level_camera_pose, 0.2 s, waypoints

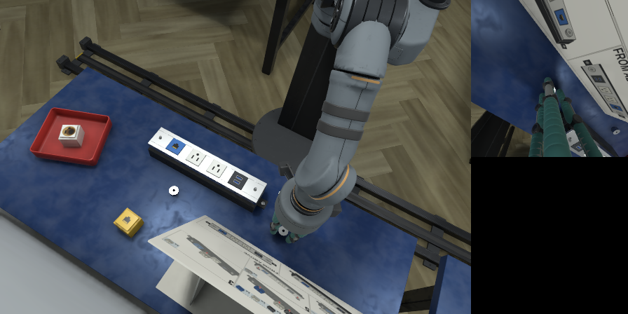R 173 731 213, 0 100 0, -49 0 -87, 32. Camera 751, 7 87 48, 100 -8 0
R543683303500600500451500413032

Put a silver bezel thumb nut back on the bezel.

R543683303500600499451499413017
